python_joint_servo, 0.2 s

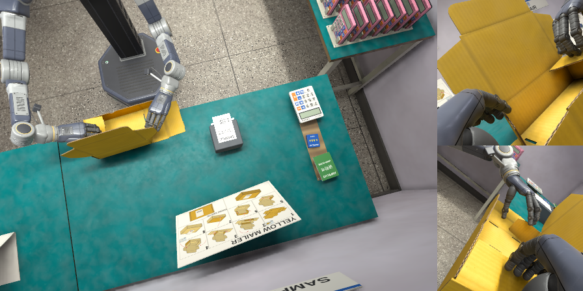R joints 20 70 -43 41 89 -90 -76, 614 -112 862, 1 20 -98, 3 98 20, 47, tips 15 16 124, 21 77 125, 4 78 124, -12 80 122, -28 90 109. L joints 25 26 -18 84 63 -54 -47, 618 141 827, 44 -44 -78, -68 40 -61, 85, tips 12 1 125, 21 -100 126, 4 -99 125, -12 -100 122, -28 -100 105. Torso joints 465. Base. Camera 1005 338 1937, -19 4 -98, 25 97 0
right.servo_j([0.345, 1.224, -0.758, 0.717, 1.551, -1.578, -1.324])
right.gripper.move(0.047)
right.move_thumb(0.015, 0.016, 0.124)
right.move_index(0.021, 0.077, 0.125)
right.move_middle(0.004, 0.078, 0.124)
right.move_ring(-0.012, 0.080, 0.122)
right.move_little(-0.028, 0.090, 0.109)
left.servo_j([0.428, 0.446, -0.307, 1.462, 1.103, -0.950, -0.815])
left.gripper.move(0.085)
left.move_thumb(0.012, 0.001, 0.125)
left.move_index(0.021, -0.100, 0.126)
left.move_middle(0.004, -0.099, 0.125)
left.move_ring(-0.012, -0.100, 0.122)
left.move_little(-0.028, -0.100, 0.105)
torso.move(0.465)
base.move(0.000, 0.000, 0.000)

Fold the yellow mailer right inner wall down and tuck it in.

right.servo_j([0.300, 1.241, -0.721, 0.560, 1.605, -1.622, -1.482])
right.gripper.move(0.041)
right.move_thumb(0.015, 0.017, 0.124)
right.move_index(0.021, 0.072, 0.125)
right.move_middle(0.004, 0.074, 0.125)
right.move_ring(-0.012, 0.075, 0.122)
left.servo_j([0.417, 0.423, -0.306, 1.433, 1.141, -0.920, -0.864])
left.gripper.move(0.096)
left.move_thumb(0.021, 0.016, 0.122)
left.move_index(0.021, -0.099, 0.125)
left.move_ring(-0.012, -0.101, 0.122)
left.move_little(-0.028, -0.099, 0.105)
torso.move(0.464)
